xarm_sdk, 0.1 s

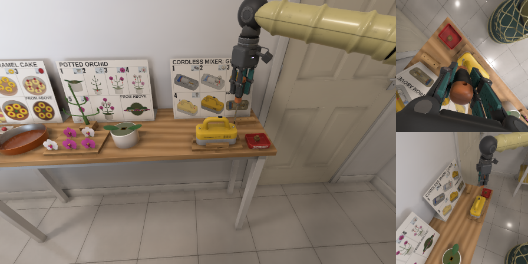R 753 -48 254, 2 1 -100, -67 74 0, 30. Camera 136 13 516, 78 12 -61, 16 -99 0
arm.set_servo_cartesian([752.6, -48.4, 253.7, -179.8, 1.3, -137.7])
arm.set_gripper_position(231)

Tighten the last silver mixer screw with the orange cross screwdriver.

arm.set_servo_cartesian([752.3, -48.5, 254.3, -179.7, 1.3, -137.8])
arm.set_gripper_position(162)
